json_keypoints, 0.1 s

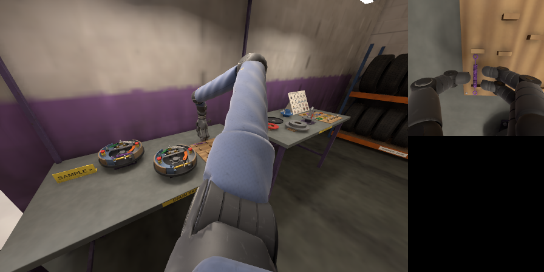R 329 -1043 48, 0 0 -100, -68 74 0, 20, tips 0 -22 158, 15 20 160, -15 20 160. Base. Head -76 27. Camera 74 -99 578, 22 -86 -46, -97 -24 0
{"arm": {"points": [328.4, -1043.1, 167.8, 342.1, -1057.5, 47.8, 315.2, -1028.3, 47.8], "thumb": [0.0, -21.8, 158.1], "index": [15.2, 20.3, 160.3], "middle": [-15.2, 20.4, 159.7]}, "base": [0.0, 0.0, 0.000], "head": [-1.324, 0.468]}

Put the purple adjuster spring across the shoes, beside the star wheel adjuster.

{"arm": {"points": [327.8, -1046.4, 158.8, 348.4, -1053.0, 39.2, 320.9, -1025.0, 39.3], "thumb": [0.0, -21.7, 158.1], "index": [15.2, 20.2, 160.3], "middle": [-15.2, 19.9, 159.6]}, "base": [0.1, 0.0, 0.000]}
